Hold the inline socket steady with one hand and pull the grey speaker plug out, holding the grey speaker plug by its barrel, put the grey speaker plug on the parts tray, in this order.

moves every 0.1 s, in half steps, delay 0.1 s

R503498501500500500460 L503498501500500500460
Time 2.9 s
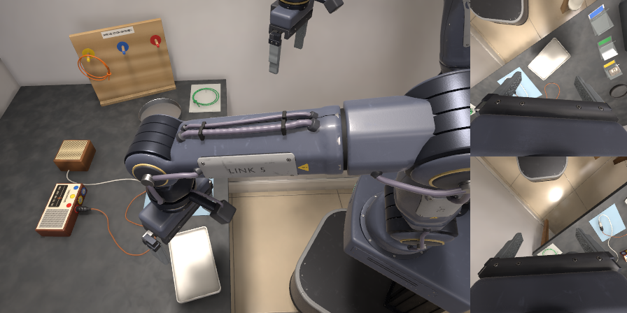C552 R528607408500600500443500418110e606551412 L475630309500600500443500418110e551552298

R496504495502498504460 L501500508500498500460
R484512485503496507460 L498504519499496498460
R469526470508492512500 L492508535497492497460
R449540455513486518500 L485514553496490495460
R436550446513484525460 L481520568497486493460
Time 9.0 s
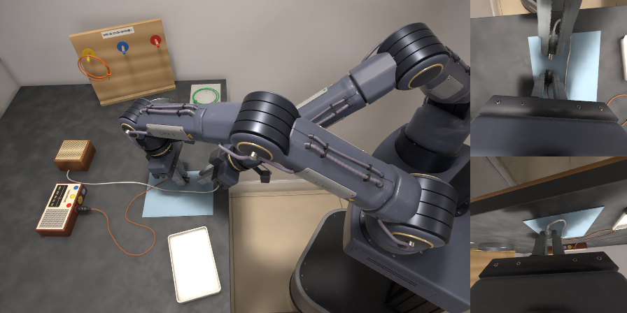C552 R473668365430571510486500401013e578580369 L461673367526597496486500401028e510587334

hold
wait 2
R502480499 L503474501
R502462495500496500500 L503446501
R502444475500484500500 L498412501501500506500
R498440452500470500500 L495388502501500511500
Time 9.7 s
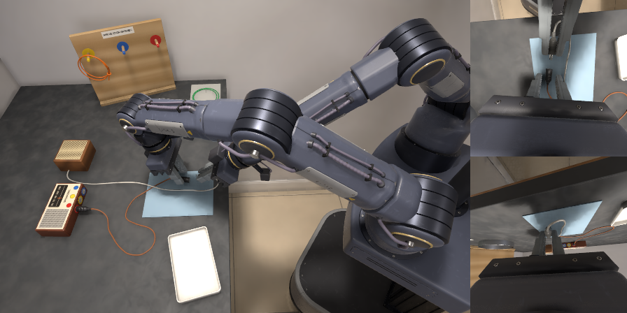C552 R473663364430571508488500401013e579576373 L461665367525597496486500401028e513583333

R496458423500454500500 L488372503501500517500
R494486404500442500500 L482372504503500521500
R493500393498436501500 L477374504504500523500
R493502393498436501500 L479382503504500523500
R492502391498434501500 L484402503502500519500
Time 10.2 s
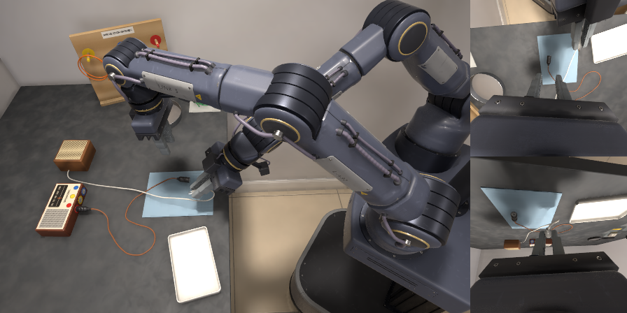C552 R471657341434571475535500406013e570582392 L456632368508600499487500401028e522571332

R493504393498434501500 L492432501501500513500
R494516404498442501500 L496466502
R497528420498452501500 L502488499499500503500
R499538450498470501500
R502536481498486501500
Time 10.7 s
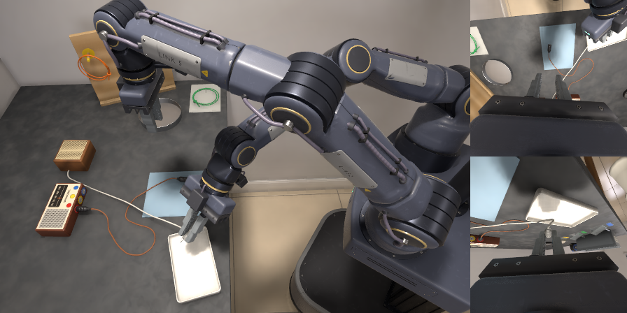C552 R469661316455571446577500436013e558608393 L454620368500600500486500401028e523569332

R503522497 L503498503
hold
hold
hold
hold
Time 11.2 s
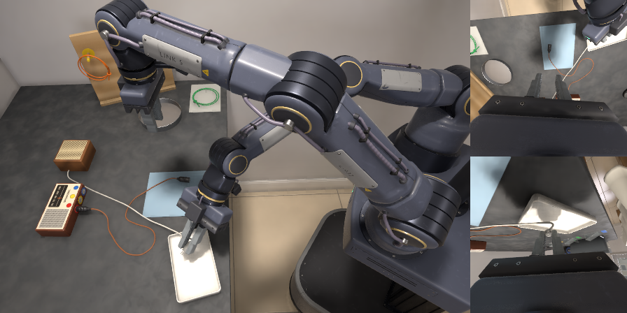C552 R469665315457570444579499438013e558611393 L454620368500600500486500401028e523569332

R504508500
R504518500
R504524498501498502500
R502522499
R503514501
R503502501
